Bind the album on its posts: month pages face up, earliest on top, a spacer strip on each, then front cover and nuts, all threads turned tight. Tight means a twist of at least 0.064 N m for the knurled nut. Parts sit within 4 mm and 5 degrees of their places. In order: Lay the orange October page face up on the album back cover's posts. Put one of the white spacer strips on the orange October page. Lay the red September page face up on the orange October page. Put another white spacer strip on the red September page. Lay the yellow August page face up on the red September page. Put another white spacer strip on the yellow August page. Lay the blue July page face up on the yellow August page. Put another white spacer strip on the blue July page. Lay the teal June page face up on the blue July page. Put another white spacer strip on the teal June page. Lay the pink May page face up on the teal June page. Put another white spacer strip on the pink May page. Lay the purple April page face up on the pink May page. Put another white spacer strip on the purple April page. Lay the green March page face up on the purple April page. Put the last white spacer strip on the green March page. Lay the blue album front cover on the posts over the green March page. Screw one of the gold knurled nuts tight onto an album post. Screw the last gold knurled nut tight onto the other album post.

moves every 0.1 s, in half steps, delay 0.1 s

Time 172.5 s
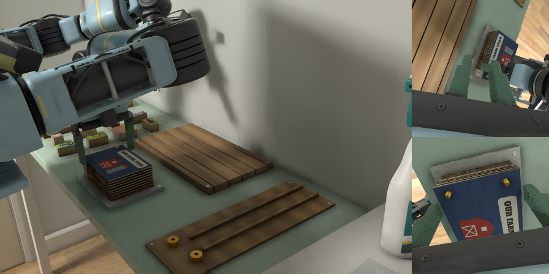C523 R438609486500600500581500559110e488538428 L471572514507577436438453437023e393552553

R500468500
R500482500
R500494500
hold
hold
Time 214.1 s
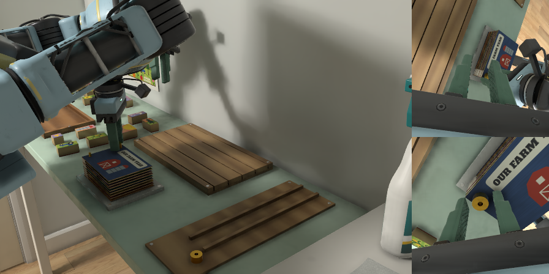C523 R442608495500600500497500400034e481527433 L470572513507577436438453437023e393552553

R500490500500496500500
R500482500500476500500
R502476496500454500500e504490491
R511474479500442500500
R520478460500438500500
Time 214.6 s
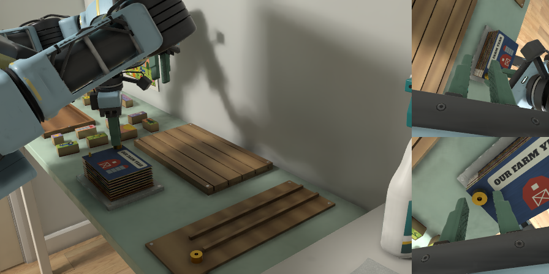C523 R443604494500600500520500402034e481526432 L470573514507577436438453437023e393552553

R530490445500434500500
R534500435500432500500
R534504433499430498500
R534502433499428498500
R534502433500426500500
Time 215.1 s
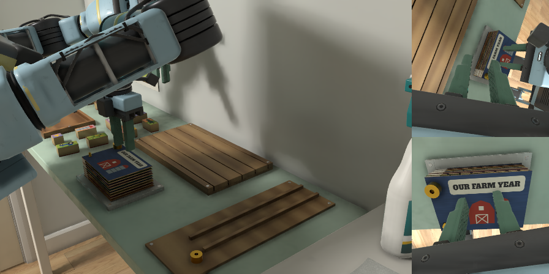C523 R451602478500600500575500434034e491526417 L471572513507577436438453437023e393552553

R534502433498426501500e530504430
R535502434499424498500e526504431
R535502434499422498500e524506427
R536504432500420500500e521512422
R536504432500420500500e518512417
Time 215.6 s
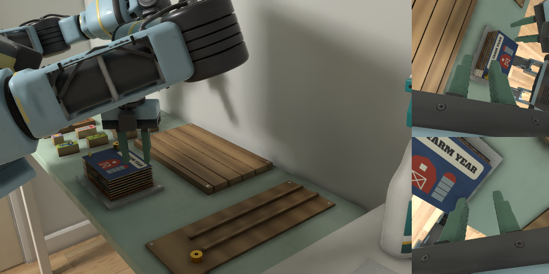C523 R461603459500600500600500501034e500528398 L470572514507577436438453437023e393552553

R534502433499422498500
R534502433499422498500
R534502433497420499500
R536502432497420499500
R535502434500422500500e492514414
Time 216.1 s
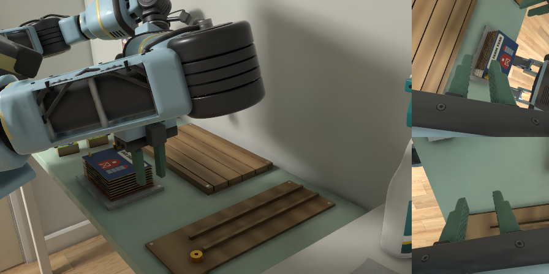C523 R470603440500600500572500569034e503532374 L470572513507577436438453437023e393552553

R534504433500424500500e486510410
R534504433499426498500
R535506434499426498500
R538510435499428498500
R536518436497430499500
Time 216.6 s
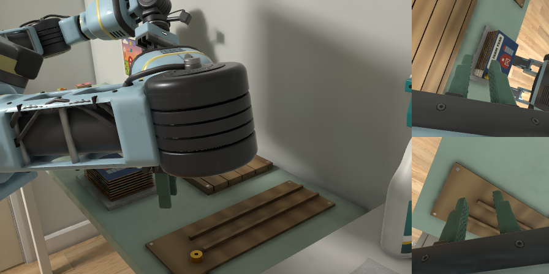C523 R480605422500600500509500600034e498537350 L470572514507577436438453437023e393552553

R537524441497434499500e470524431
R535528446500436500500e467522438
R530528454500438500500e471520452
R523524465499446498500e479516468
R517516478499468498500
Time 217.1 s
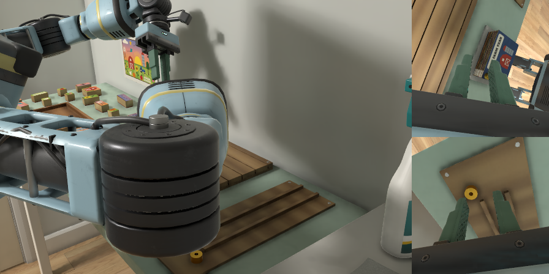C523 R489612407500600500451500587034e490544331 L470573513507577436438453437023e393552553

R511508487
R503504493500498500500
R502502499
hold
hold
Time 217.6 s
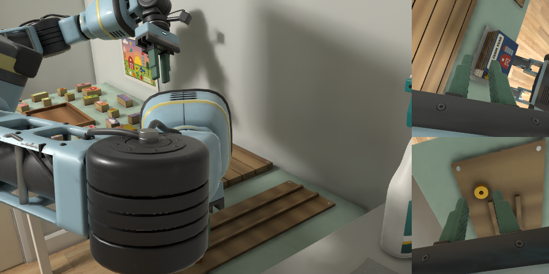C523 R491614405500600500443500582034e487546328 L470572513507577436438453437023e393552553

hold
hold
R493502504
R486504508
R476508514
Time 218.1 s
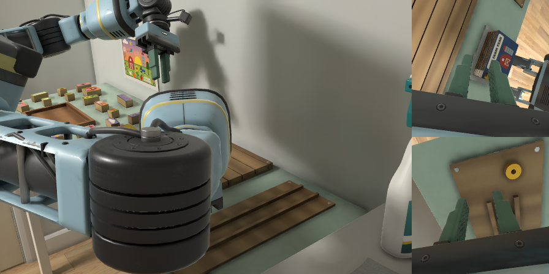C523 R490614405500600500443500582034e488546329 L470572513507577436438453437023e393552553

R468512521
R462516525
R459518525
R471522518
R485524509
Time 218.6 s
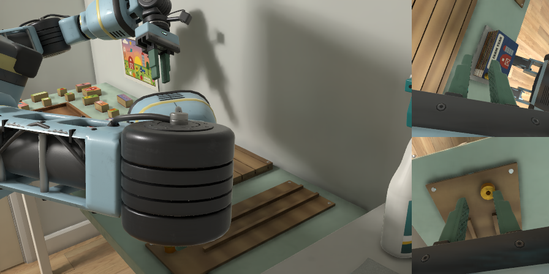C523 R481618411500600500443500582034e493546336 L470572514507577436438453437023e393552553

R495520503
R498514501e503498505
hold
hold
hold
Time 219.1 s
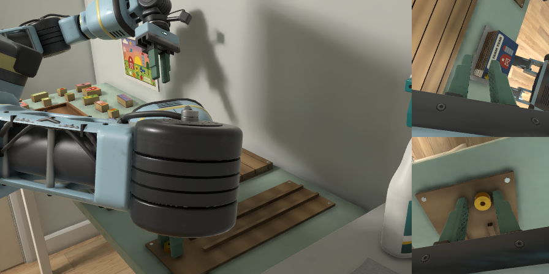C523 R480622412500600500443500582034e494546339 L470572513507577436438453437023e393552553

R502500499500500500496
hold
R500500500500500500496
hold
R500500500500500500496
hold
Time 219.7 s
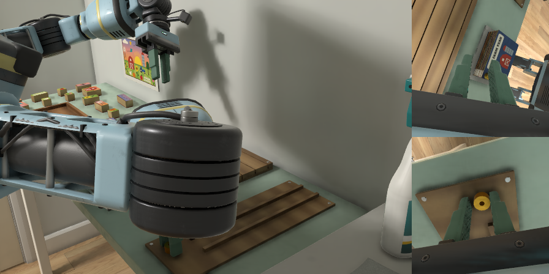C523 R480622412500600500443500582026e494546339 L470572513507577436438453437023e393552553

R500500500500500500496
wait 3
R500500500500500500496
hold
R500498500
R500492500
R501482502500494500500
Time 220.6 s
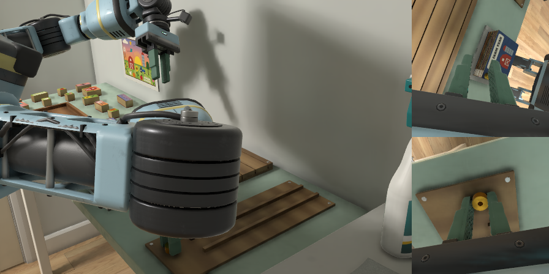C523 R480621412500600500443500582020e494546338 L471572513507577436438453437023e393552553

R501472502500486500500
R493460509500478500500
R481448523500474500500
R471444541498474501500
R461446556498474501500e527456577
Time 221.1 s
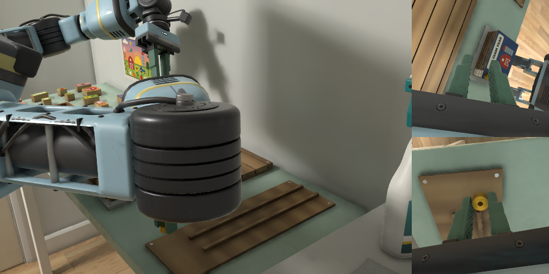C523 R477611415500600500429500571020e495543340 L470572513507577436438453437023e393552553

R454454567500472500500e528454593
R448464573500470500500e526462601
R446478577501470502500e518468611
R444490578501468502500
R444496578500468500500
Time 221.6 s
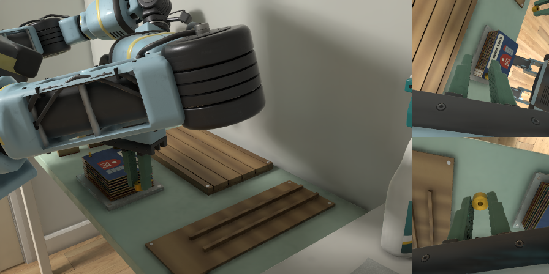C523 R464601434500600500413500548020e502532366 L471573513506577436438453437023e393552553

R444500578500470500500
R442500579503470501500e487490610
R444500578503468501500e480490603
R446498577500468500500
R445500575500470500500
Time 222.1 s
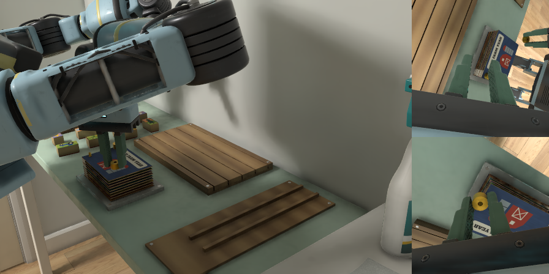C523 R448601456500600500402500520020e500529398 L470572513507577436438453437023e393552553

R444500578501472502500
R444500578501472502500e460502585
R447500574502472499500
R451504569502474499500
R461510556500474500500
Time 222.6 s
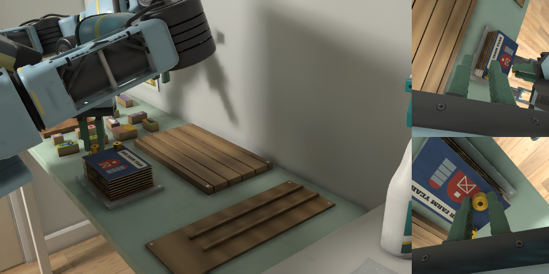C523 R433601477500600500400500493020e489530423 L470572514507577436438453437023e393552553

R475516536500476500500
R486516520503482501500
R493512509
R498506504
hold
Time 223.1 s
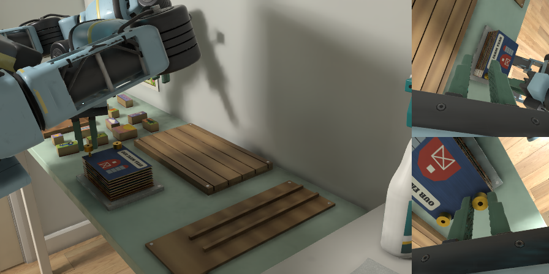C523 R428605484500600500403500477020e483534432 L471572513507577436438453437023e393552553

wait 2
R502502499
R502506499
R500510500
R500510500
R500508500
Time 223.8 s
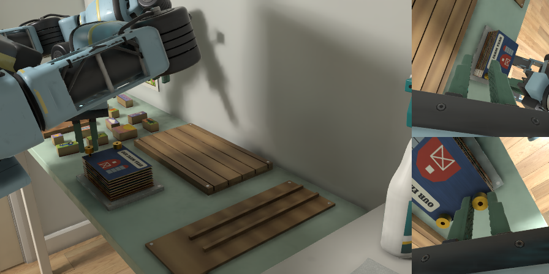C523 R428606485500600500403500478020e483535433 L471572513507577436438453437023e393552553

R500506500
hold
hold
R500502500500548500500
R500502500500598500500e491486505
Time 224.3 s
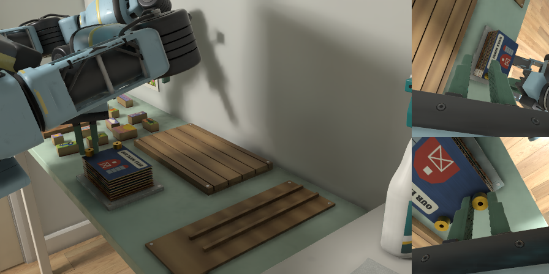C523 R428607485500600500403500478020e483536433 L470572513507577436438453437023e393552553

R500502500498616501500
R500502500498618501500e494482501
R500502500500616500500
R500502500500616500500
R500502500501618502500e492484502
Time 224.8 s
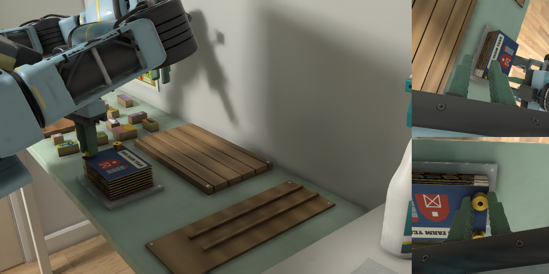C523 R428607485500600500430500572020e482532433 L470573513507577436438453437023e393552553

R498502501501616502500
R498502501500616500500
R498502501500618500500e491478501
R498502501501616502500
R498500501501616502500e490474499
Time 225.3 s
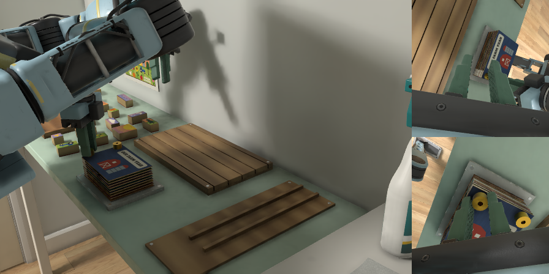C523 R428607484500600500534500594020e480527433 L471573513507577436438453437023e393552553

R500500500501616502500
R500500500501616502500
R500500500500616500500e483474503
R498500501498618501500
R498500501499616503500e477470504
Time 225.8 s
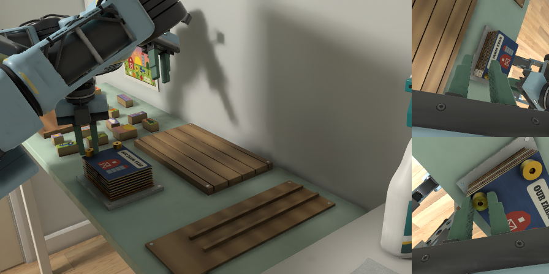C523 R428607485500600500599500512020e477520434 L471572513507577436438453437023e393552553

R500500500501616502500
R500500500500616500500
R500500500500616500500
R500500500500618500500e467464503
R498500501498614501500
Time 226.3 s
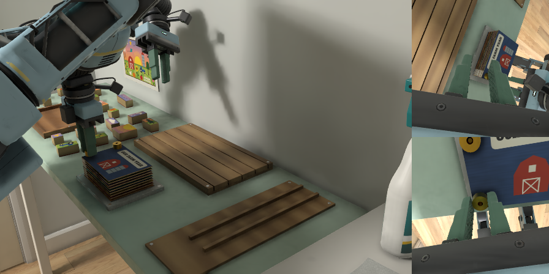C523 R428607485500600500555500417020e471511434 L470572513507577436438453437023e393552553

R498500501500606500500
R500500500500602500500
R500500500501574502500
R500500500500532500500e497496499
R500500500500506500500
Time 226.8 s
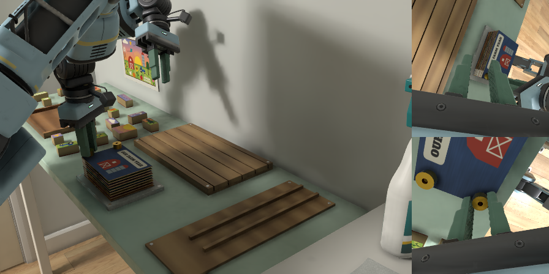C523 R428608485500600500465500406020e462503435 L470572513507577436438453437023e393552553

hold
R500500500500498500510
R500500500500470500507e528524497
R500500500500422500500e562560495
R503500501500392500500
